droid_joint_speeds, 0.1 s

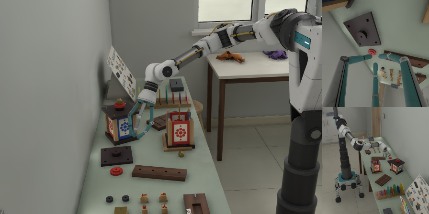R joints 53 67 -75 99 89 -41 -118, 607 -317 125, 37 46 -81, -78 63 1, 24, tips 0 -18 199, 16 9 200, -16 9 199. Torso joints 501. Base. Camera 554 1106 872, -4 -92 -40, -100 6 -3

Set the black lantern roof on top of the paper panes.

[-0.08, -0.11, -0.09, -0.18, -0.50, 0.24, 0.71, 0.87, 0.000, 0.000, 0.000, 0.000, 0.000, 0.000, 0.000, 0.000, 0.000, 0.000, 0.000, 0.000, 0.00]
